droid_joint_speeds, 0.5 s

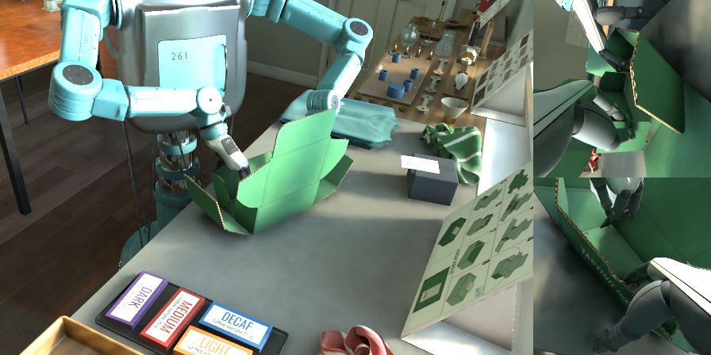R joints 78 27 -101 113 35 -72 81, 428 -40 22, -9 -3 -100, 95 29 -10, 89, tips 15 -5 125, 21 99 125, 5 99 125. L joints 74 47 -97 103 48 -17 -15, 523 106 47, 54 -10 -83, -10 98 -18, 0, tips 16 -39 124, 21 -50 125, 4 -51 125. Torso joints 316. Base. Camera 1247 -520 688, -68 49 -55, 54 84 8

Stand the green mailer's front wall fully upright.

[-0.02, -0.07, 0.03, -0.06, 0.00, -0.11, 0.13, 0.00, 0.000, 0.000, 0.000, 0.000, 0.000, 0.000, -0.001, -0.003, 0.000, 0.19, -0.33, 0.05, -0.17, 0.11, -0.69, 0.01, 1.00, 0.000, 0.000, 0.000, 0.000, 0.004, -0.003, 0.001, -0.001, 0.002, 0.000, 0.000, 0.000, 0.000]
